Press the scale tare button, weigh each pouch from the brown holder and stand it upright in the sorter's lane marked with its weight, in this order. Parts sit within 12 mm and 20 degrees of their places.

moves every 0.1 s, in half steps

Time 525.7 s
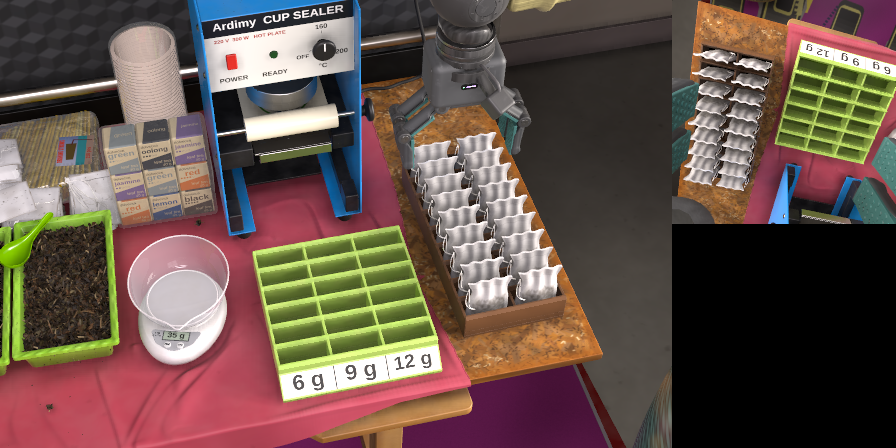C548 R534730487500600499401500483112e650679515

R500502500
hold
R501502502 B500500501
B500500502
R502502504 B499500504
R502502504500502500500 B499500505
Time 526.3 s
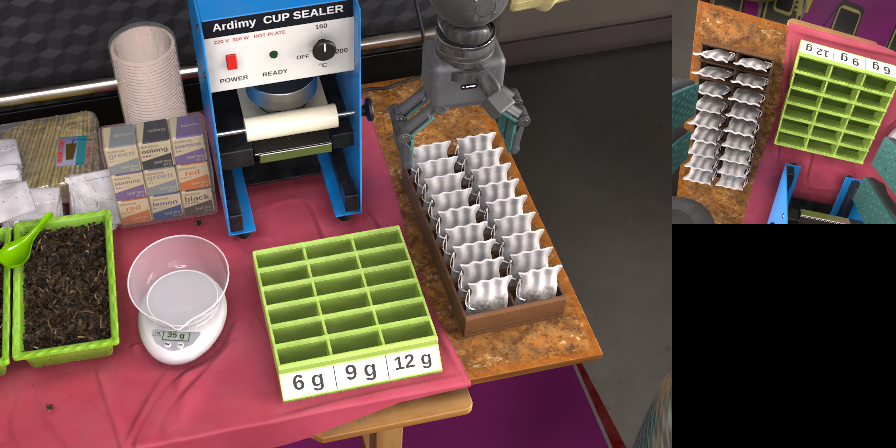C548 R533730487500600499402500482112e650679516

R504502504 B499500506
R506502508 B499500506
R507502510500502500500 B498500507
R507502510 B498500509
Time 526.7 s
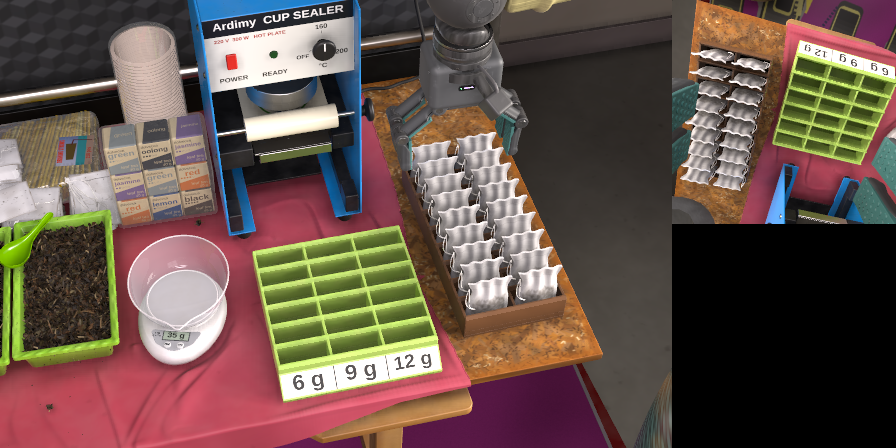C548 R533730486500600499402500482112e649679516

R510502511500504500500 B498500510
R512502514 B498500511
R513502516500504500500 B498500511
R513502516500504500500 B498500512
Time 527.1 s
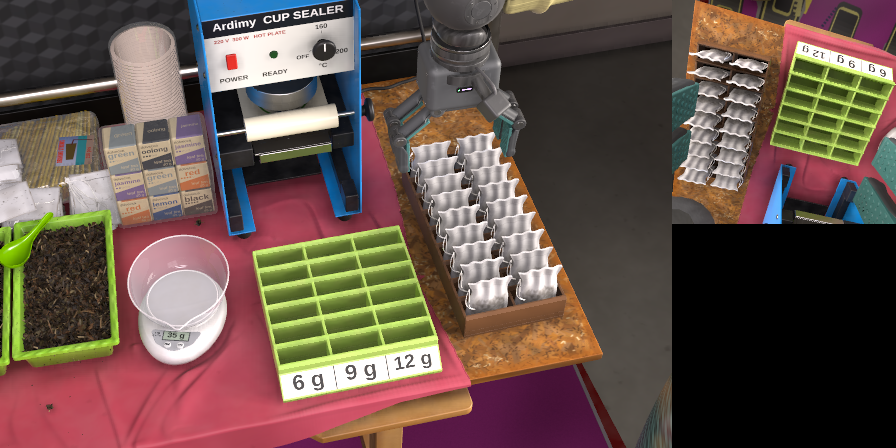C548 R532730485500600499402500481112e648679517

R514502518500504500500 B498500514
R517502520500504500500 B497500515
R517502520500506500500 B497500515
R520502521502506499500 B497500516
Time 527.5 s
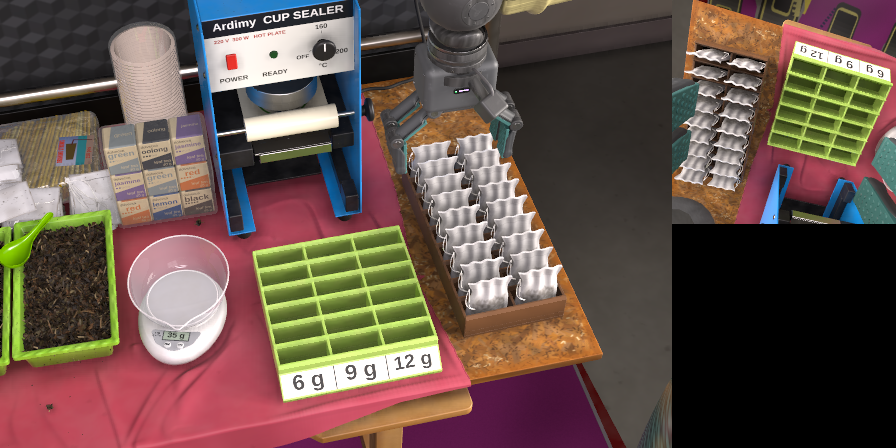C548 R531730485500600499402499481112e646680518

R522502525502506499500 B497500517
R522502525500506500500 B496500518
R523502527500506500500 B496500519
R523502528500508500500 B496500520
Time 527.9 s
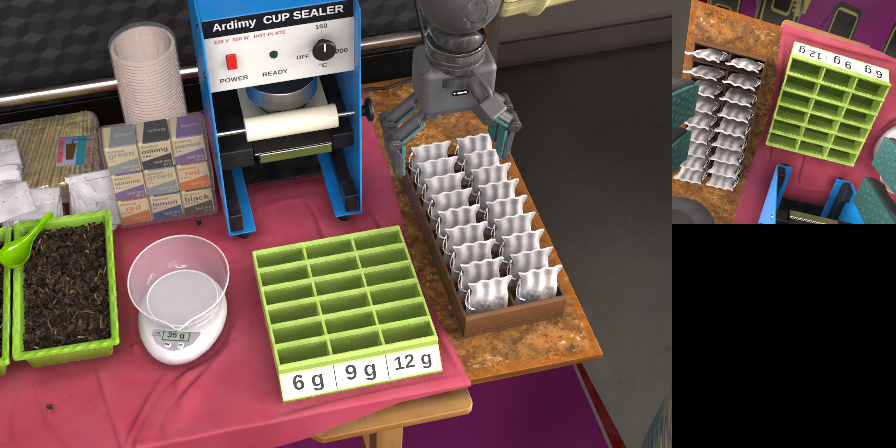C548 R531730484500600499402500480112e645681520

R523502528500508500500 B496500520
R526500529500508500500 B496500520
R527500531500508500500 B496500521
R528502533500508500500 B496500522
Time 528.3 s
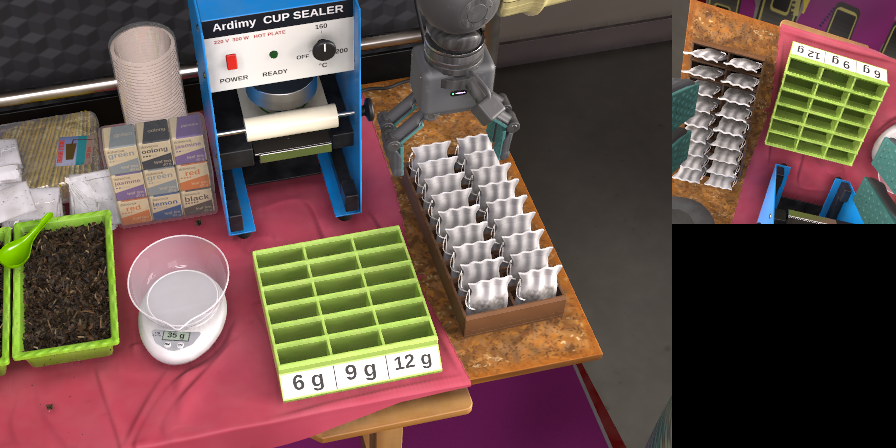C548 R530730484499600499402499480112e644681522

R528502533499508498500 B496500523
R528502533499508498500 B496500523
R529502535500508500500 B496500523
R530502537502510499500 B495500524
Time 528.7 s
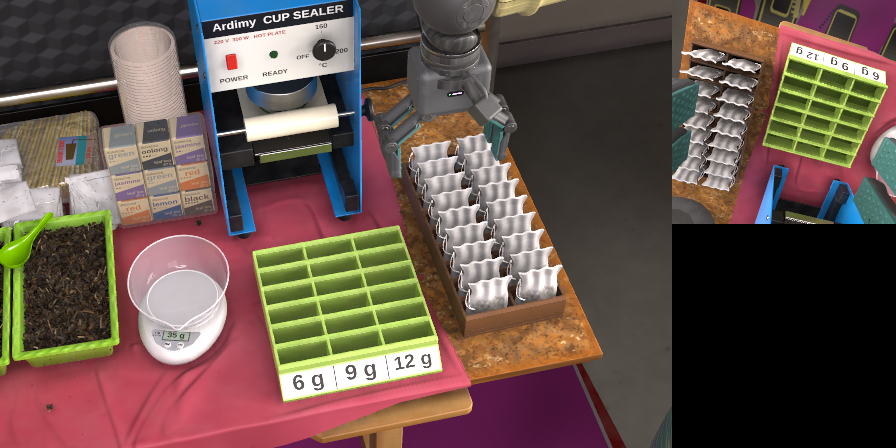C548 R529730484500600499402500479112e642683524

R532500537502510499500 B495500524
R532500536500510500500 B495500525
R531502538500510500500 B495500525
R532504540500510500500 B495500525
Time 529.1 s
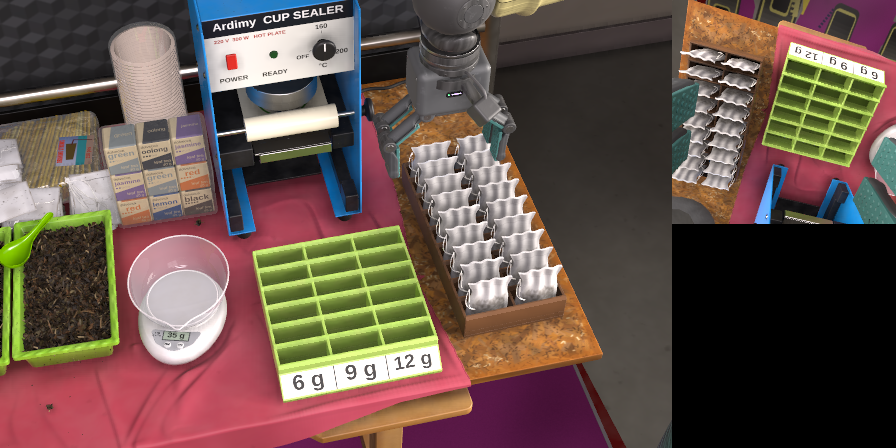C548 R529730483500600499402500479112e641684526

R532502537500508500500 B496500525
R535502538500508500500 B496500525
R534502541500510500500 B495500525
R532502540502512499500 B495500526
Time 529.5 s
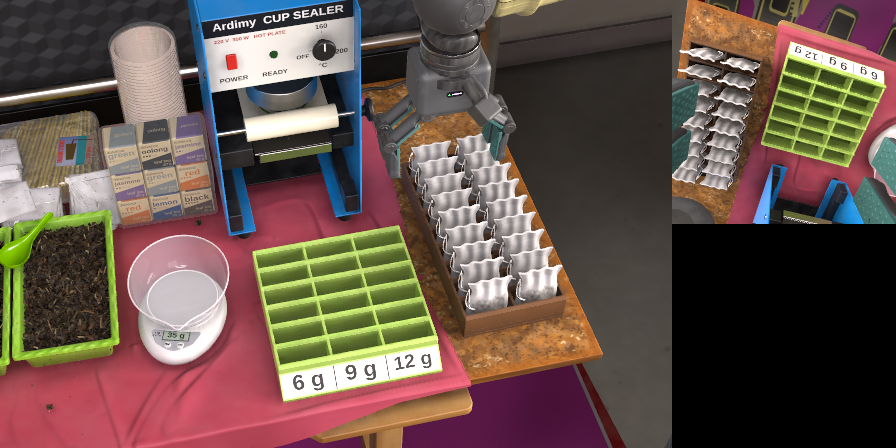C548 R529730483499600499402499479112e640685528

R531502538502510499500 B495500526
R526504538499510498500 B495500525
R525506541499510498500 B495500525
R523506540501510497500 B495500526
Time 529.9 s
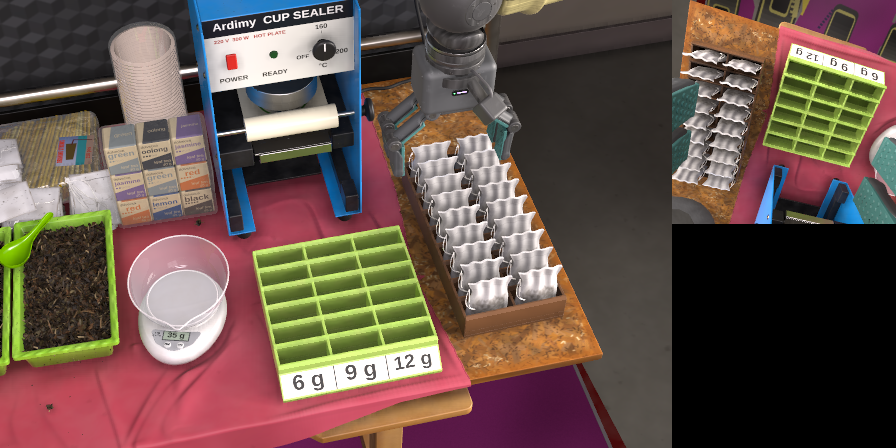C548 R530729483499600499402499479112e637687530

R517506538501510497500 B495500526
R516506537501510497500 B495500525
R529504539500510500500 B495500524
R537502542500510500500 B496500524
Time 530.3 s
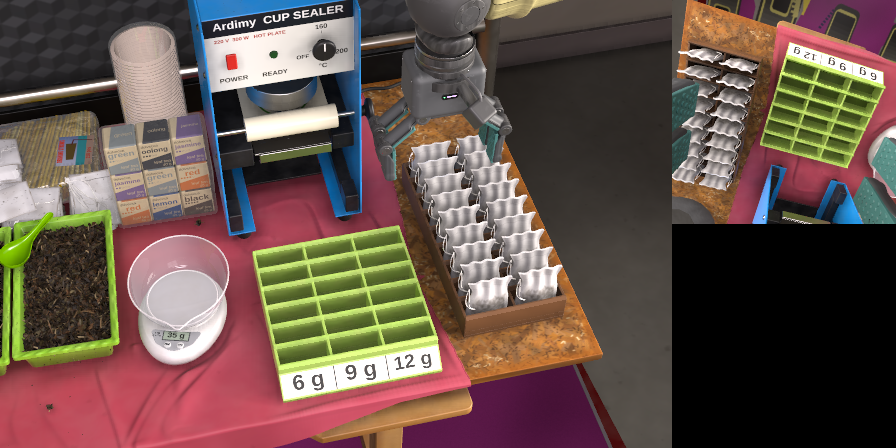C548 R528730483500600499402500479112e634688531

R537500542500510500500 B496500524
R532502540500510500500 B495500523
R527502536500510500500 B495500523
R523504533502508499500e564516517 B496500523
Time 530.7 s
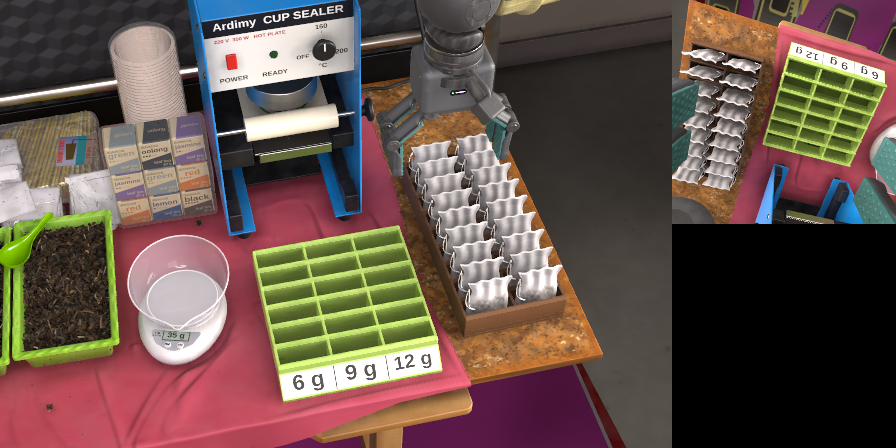C548 R530729483499600499402499479112e633690533

R523506536501508497500 B496500523
R527504536499510498500 B496500521
R529500535500510500500 B496500520
R528502533500508500500 B496500520
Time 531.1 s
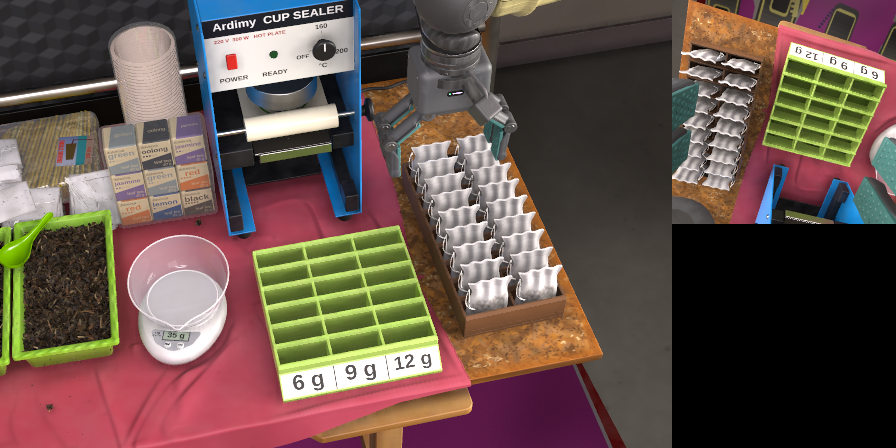C548 R529729483500600499402499480112e632692535

R523506533500508500500 B496500520
R523504531500508500500 B496500519
R524502530502508499500 B497500518
R524502530502508499500 B497500517
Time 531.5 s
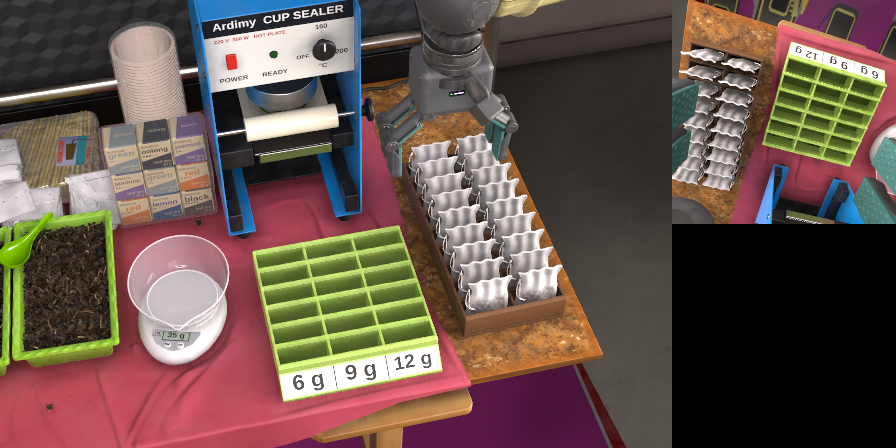C548 R530730484499600499402499480112e631694536

R522502529499506498500 B497500516
R521502528499506498500 B497500516
R519502524500506500500 B497500515
R516504523500506500500 B497500514
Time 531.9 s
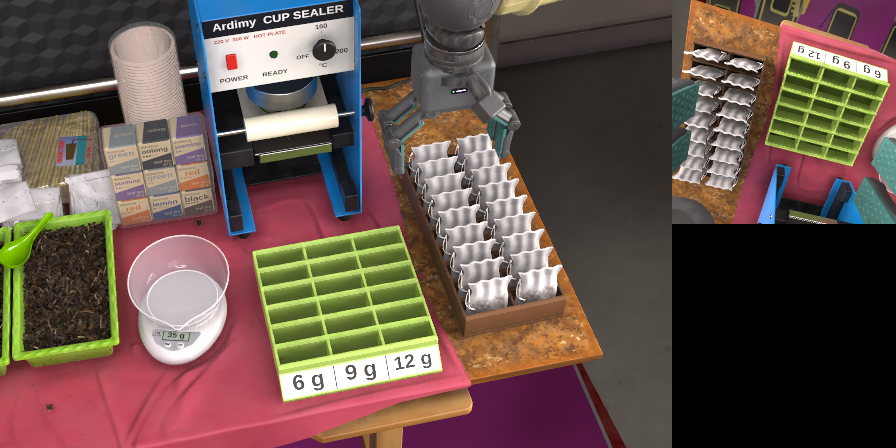C548 R530730484500600499402499480112e631696537

R518502522502506499500 B498500513
R517502520502506499500 B498500512
R514504518500506500500 B498500511
R514502518 B498500510
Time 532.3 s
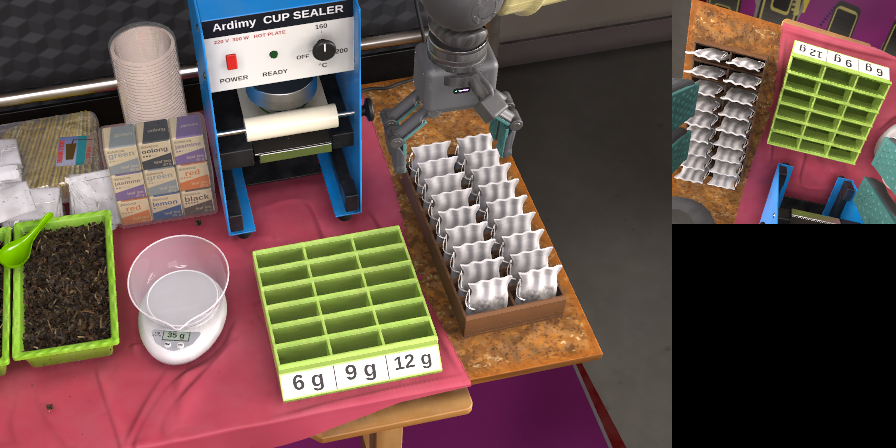C548 R531730485499600499402499481112e631698538

R513502516499504498500 B499500509
R510502515499504498500 B499500508
R509502513500504500500 B499500507
R508502512502504499500 B499500506
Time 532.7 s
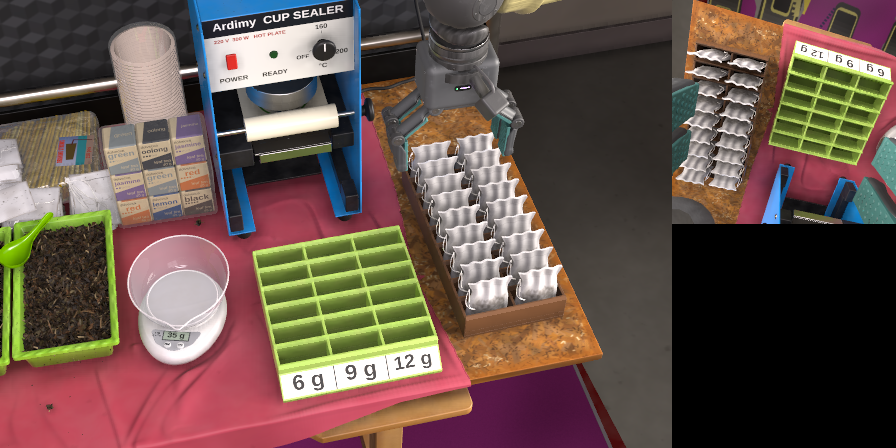C548 R532730486500600499402499481112e632699539

R507502510e539516510 B499500505
R504504507500502500500e537520511 B499500504
R505502506
R504502504500502500500
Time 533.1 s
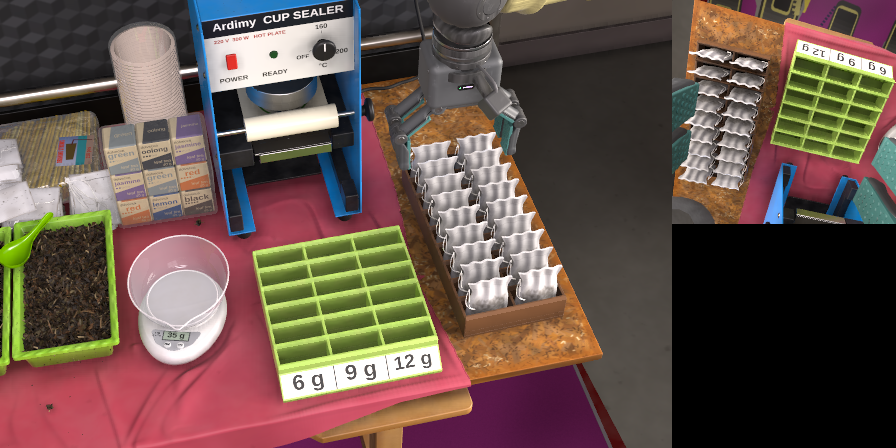C548 R533730486500600499402499482112e632701539

R502502504
R499504503
hold
R500502500
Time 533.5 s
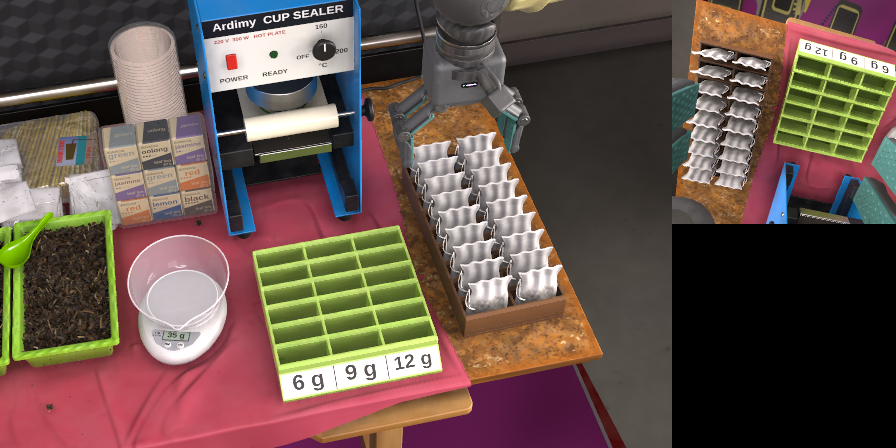C548 R533730487500600499402499482112e633701539

hold
hold
R495504498
hold
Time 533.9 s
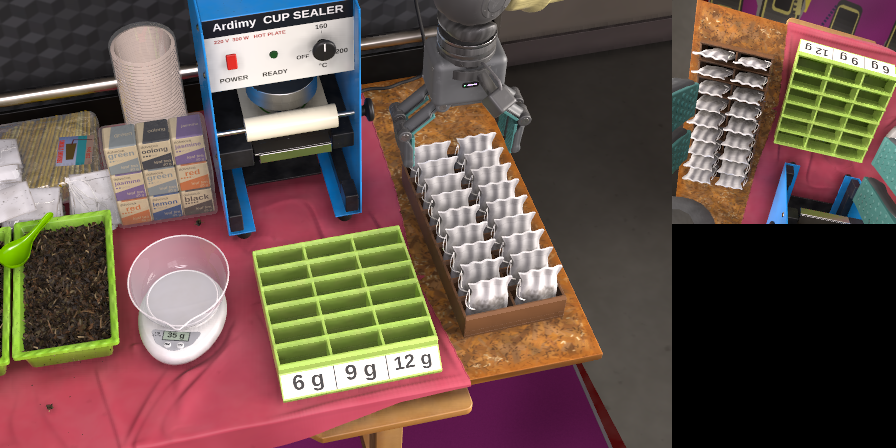C548 R533730487500600499402500482112e633701539

hold
hold
R484510495503506501460
R466520490506516504460
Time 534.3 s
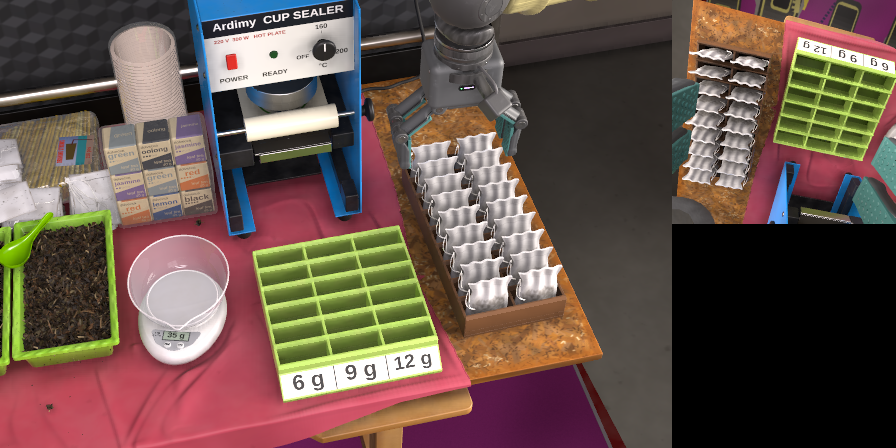C548 R532731486499600501401499486107e632701539

R446530482510524506460
R435536479511530508471
R430540477512534510500
R428542478514534511500
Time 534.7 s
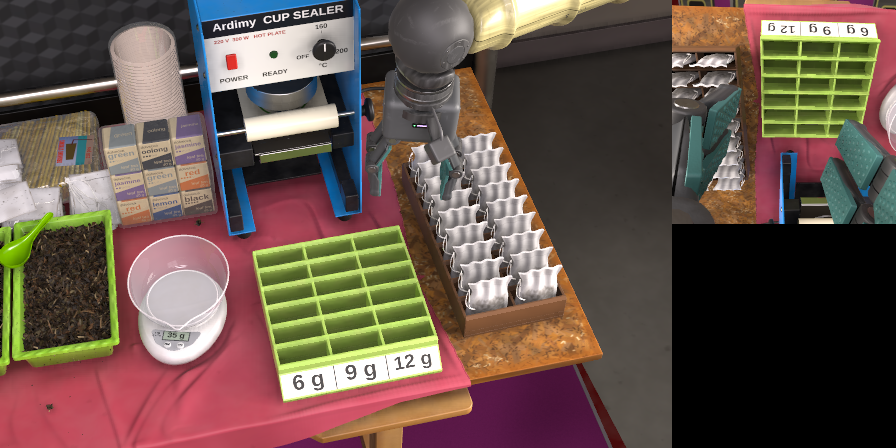C548 R519738482495599510400494508070e622697536

R427542479514534511500
R426542477513534512500
R427542479513536512500e458492483
R428542478514536511500
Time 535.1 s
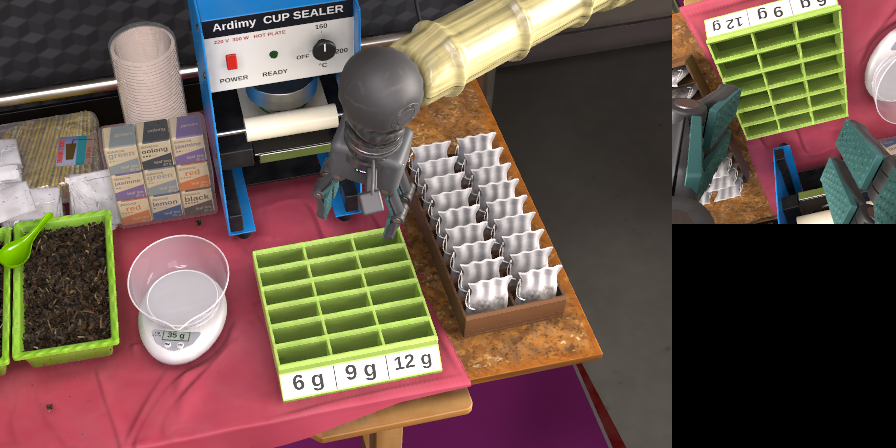C548 R504747478492597521406485532070e607693530

R428542478514534511500
R426542477513534512500
R426542477513534512500
R427542479514534511500
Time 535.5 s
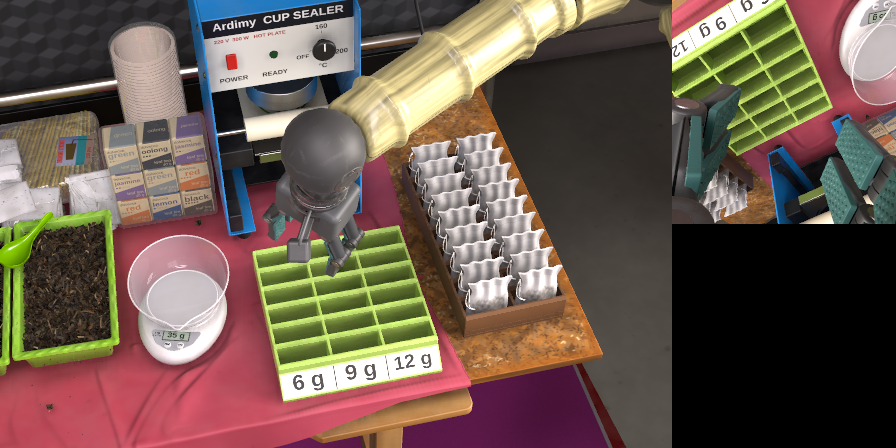C548 R489755473492594533419475552070e590690522

R428542478513534509500
R427542476514536511500
R428542478513536512500
R428542478513534512500e444506461
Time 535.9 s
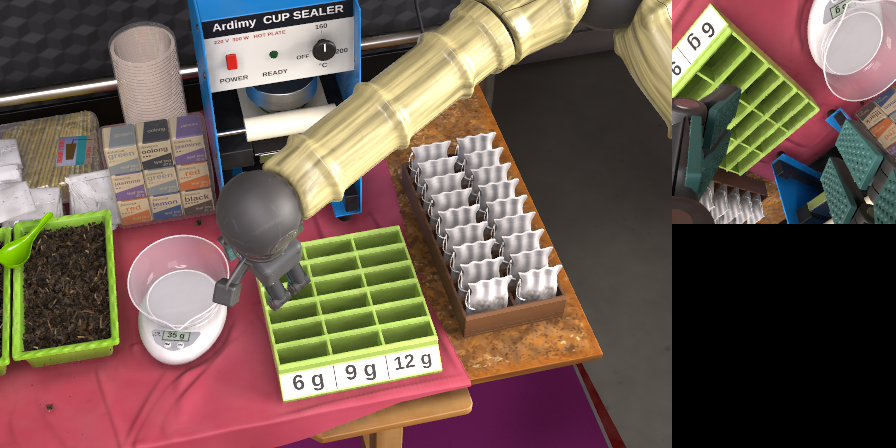C548 R474763468496590544437464569070e572689510

R428542478514534511500e443510459
R428544478513534509500
R427542476514534511500
R427542476514534511500
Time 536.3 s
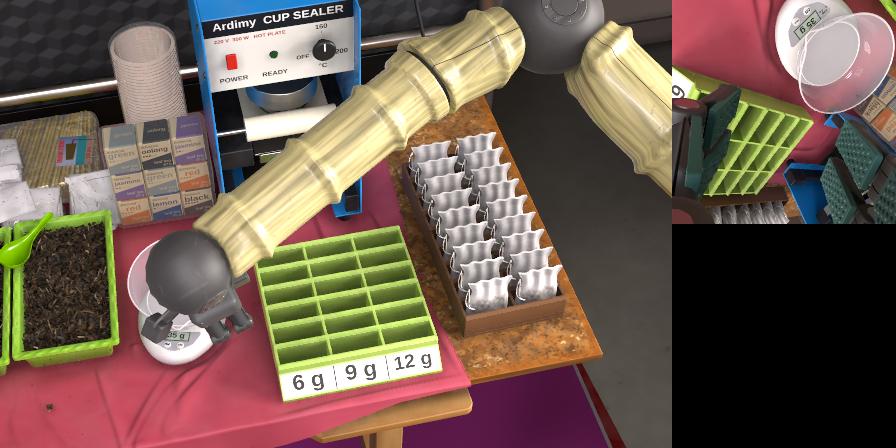C548 R459772463502585553459452578070e554694496

R430542477514534511500
R431542479512534510500
R434540480513534512500
R439538482513534512500
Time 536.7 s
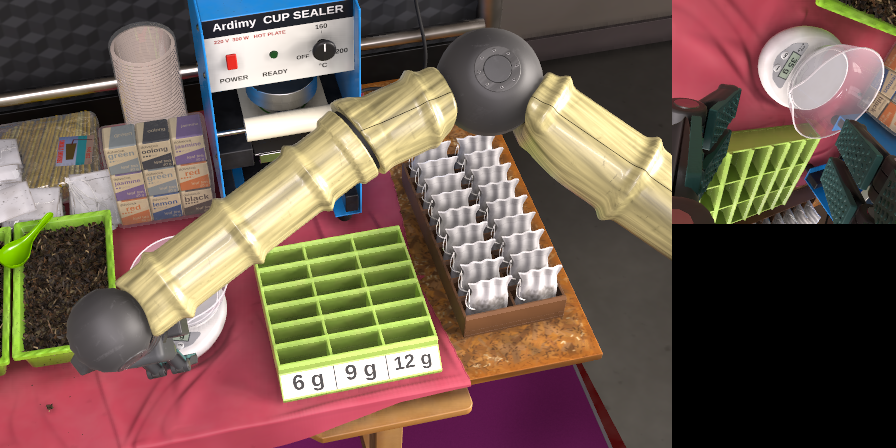C548 R444781458512580559483443580070e540701482

R449532483512530510500
R456526489511524508500
R463524489508516507500
R475518490504510504500
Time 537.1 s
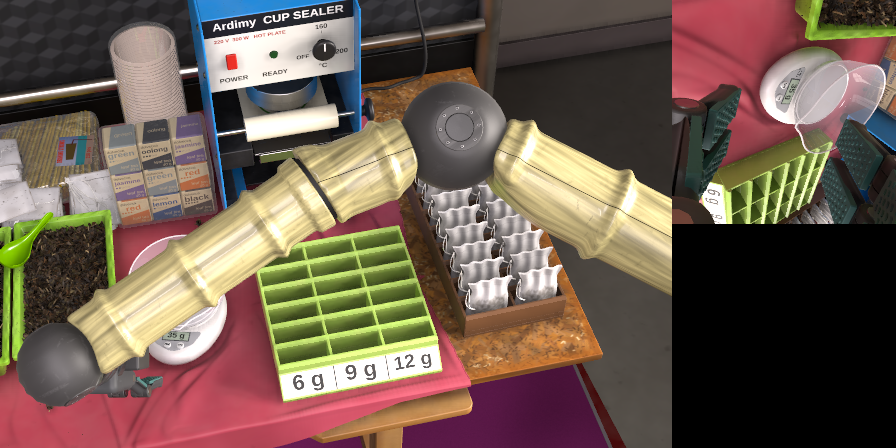C548 R435786456518576562499437578070e530709469

R489506496504506503500
hold
hold
hold
hold
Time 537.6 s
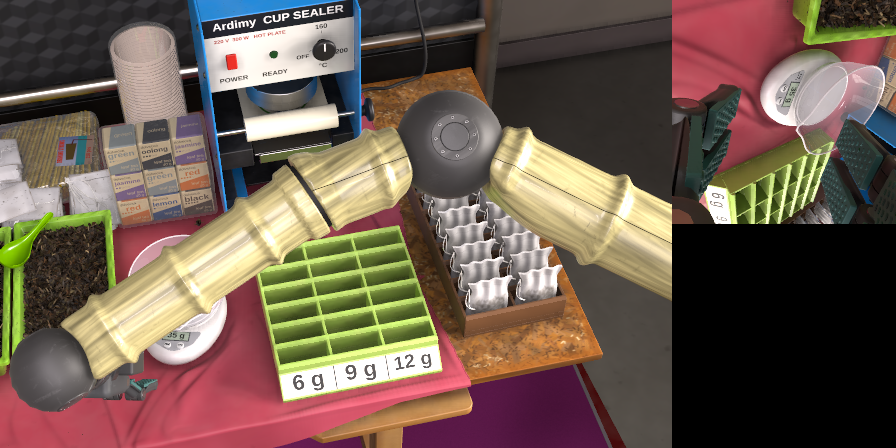C548 R434786455519576563501436577070e529710467

hold
R497504499
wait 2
R500504500
hold
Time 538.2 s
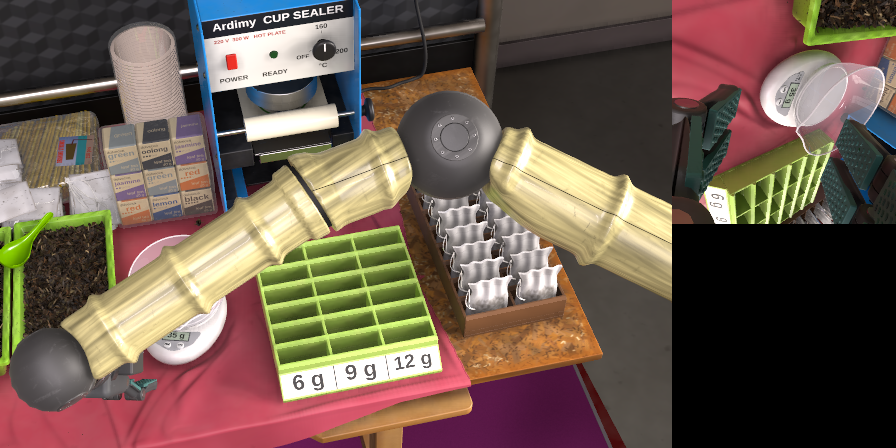C548 R434787455518576563501436577070e529710467

hold
R506510504505502497460
R513520509512506496460e495492480
R515528512517508494460e491486464
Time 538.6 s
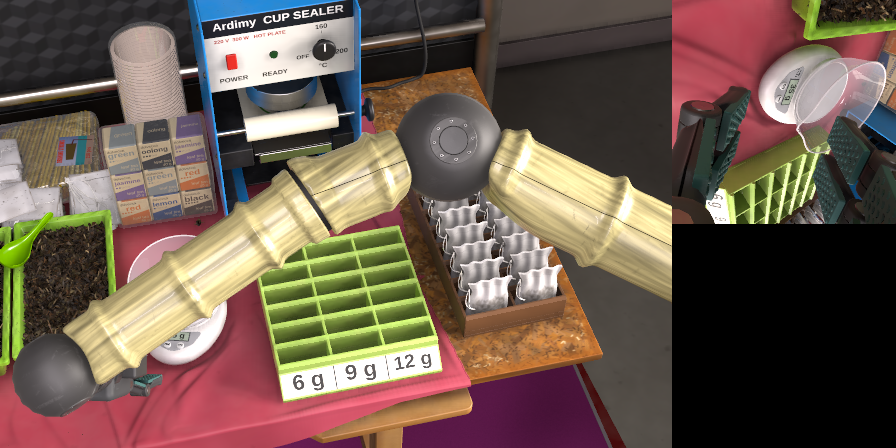C548 R436789457521573565501433574047e528710466

R518526513519510493460e488484454
R520526512520510495472e487486453
R519528515520510495500e488500463
R519530515521510492500
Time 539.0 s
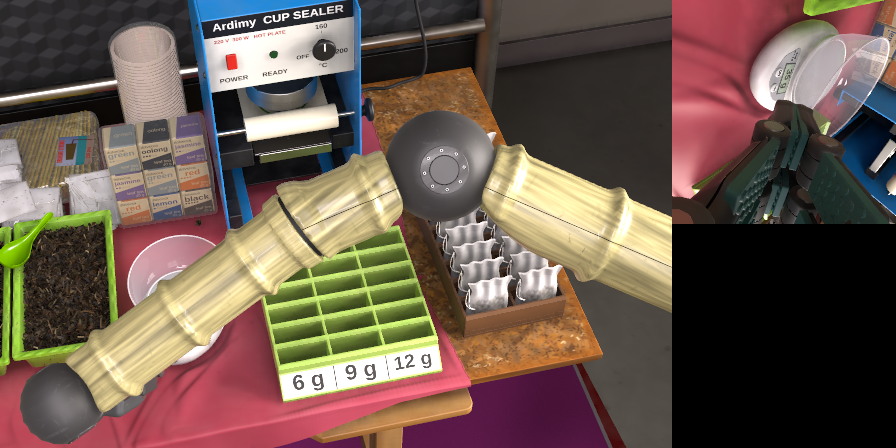C548 R440794460529562573503423564000e525709457

R520532517519510493500
R522534525517510494500
R522536534513508495500
R519538537510504497500
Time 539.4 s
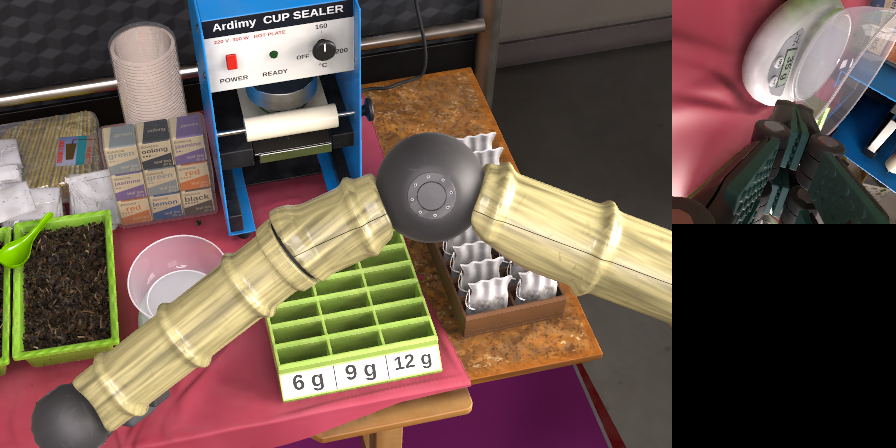C548 R445801466537551578503416554000e523715455

R515532539
R512524532
R509522527
R504522516
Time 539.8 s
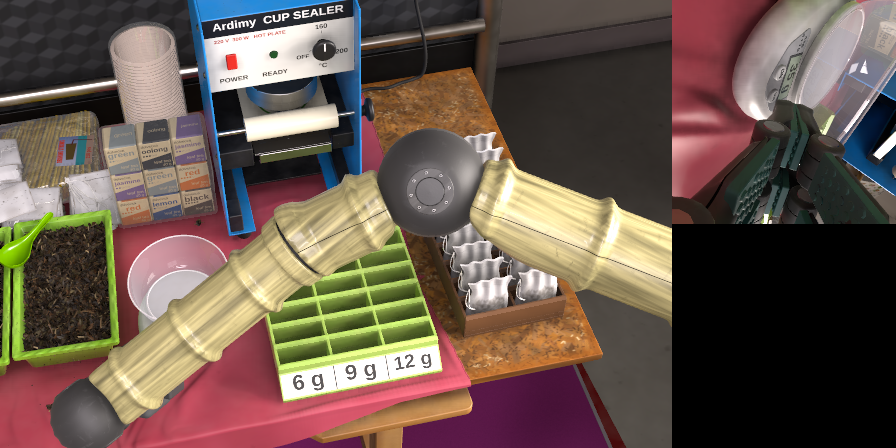C548 R448806473537549579503415552000e524717460

R501520506
R499514498
R499508498
R497496495
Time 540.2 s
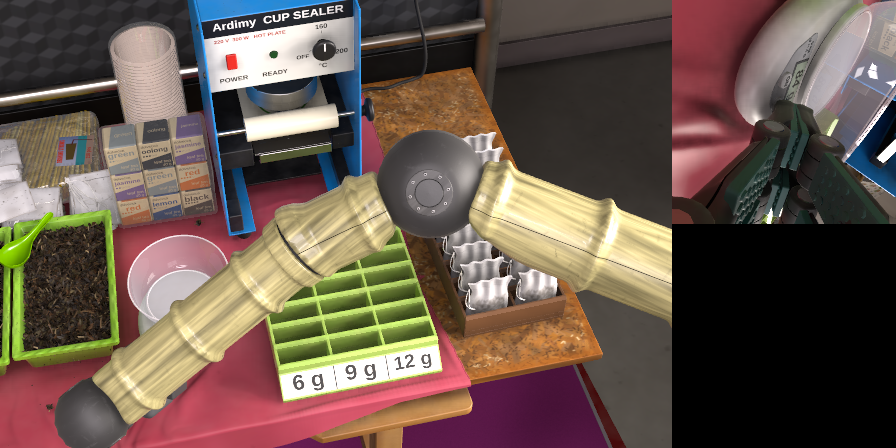C548 R448808474537549579503414552000e523718460

R495484487
R489472470
R485468456497500499520
R485472458496498500500
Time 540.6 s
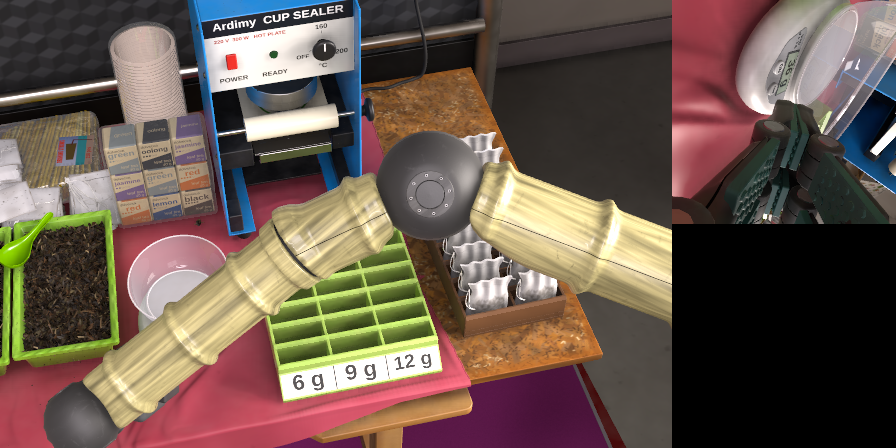C548 R446803468537550578503415553000e523715457

R491478469492494502500
R496480479487490505500
R500482487481486507500
R500484491475484508500
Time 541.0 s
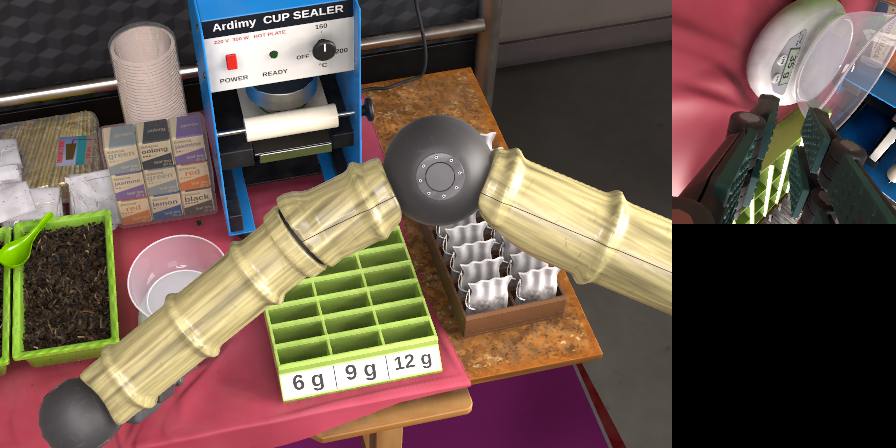C548 R445798463530558576501420560020e526709459

R500482491473482509500
R501480488471482510500
R500480487473482509500
R501484488477484507500
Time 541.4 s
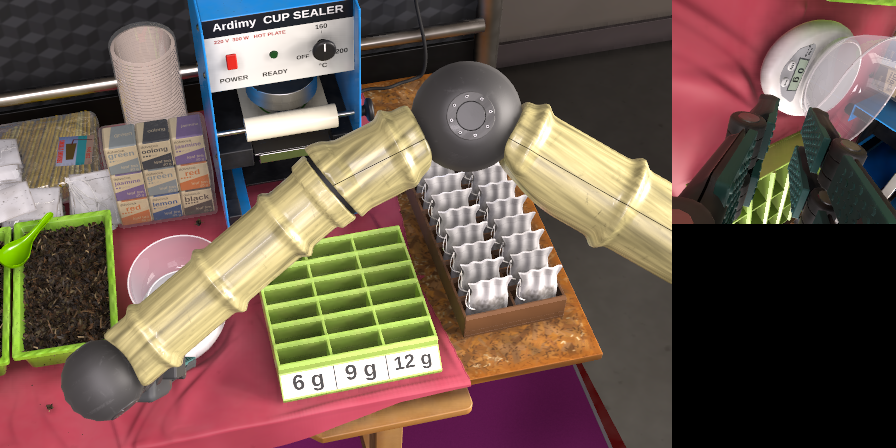C548 R445793461516574566497434575020e534701470

R500488491480486505500
R499492494484492504500
R501496497490496503500
R499500498
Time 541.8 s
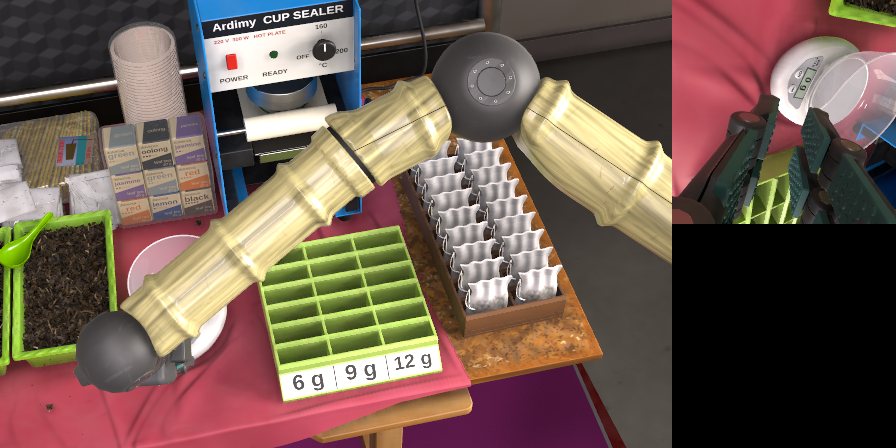C548 R445791459509581558494443582020e538698476

R499502498498498501500
hold
R500502500
R501500502500500500516
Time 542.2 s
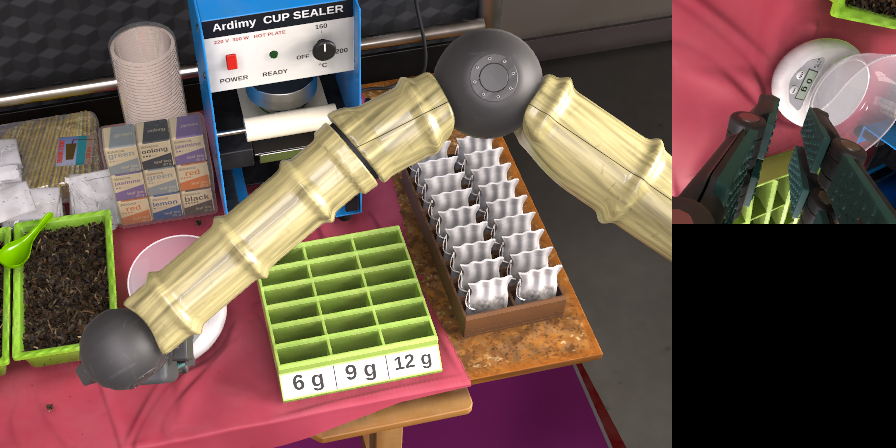C548 R445791459508582557493443582020e539698477

R513498503493498499500
R528492506487496500500
R547484514476492501500
R560480517469490500500
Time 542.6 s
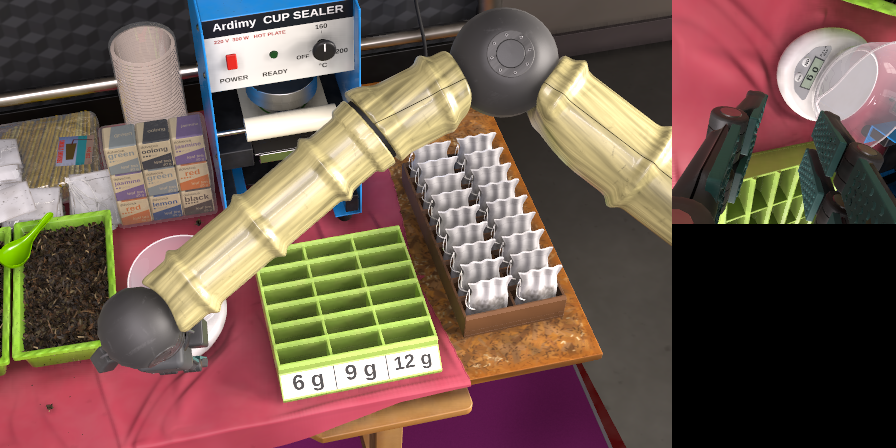C548 R451789461506587549491451587036e546695486

R566480520464490500500
R568480519464488500500
R571476520464488500500
R573478521464490500500
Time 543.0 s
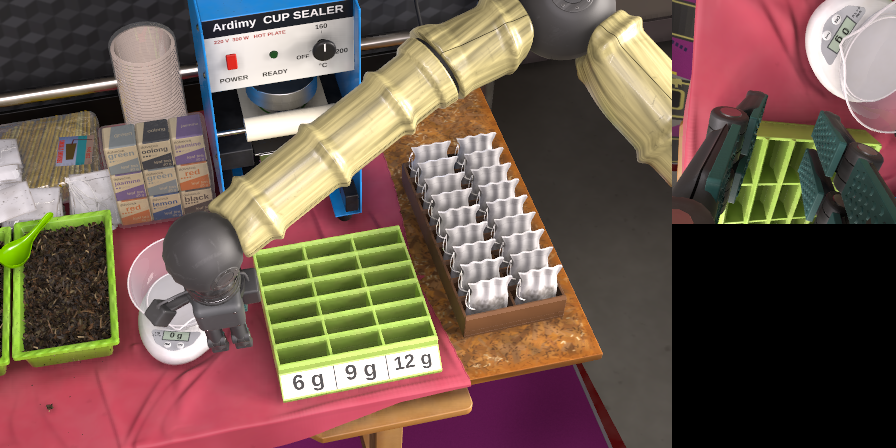C548 R465783465501597526483475595036e564694507

R584482525464490500500
R595488528468490498500
R603496531477492498500
R603504531483494497500
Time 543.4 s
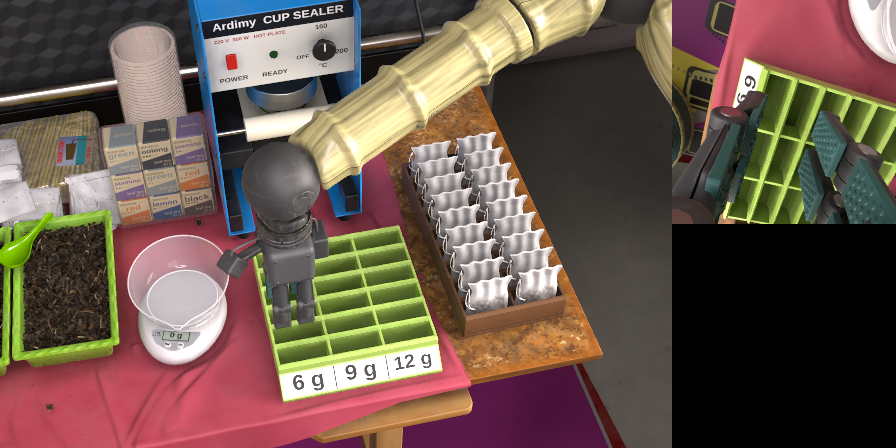C548 R486779471499600504477496597036e588698525

R598512529
R591520525496500497500e609520552
R590524524
R599520528
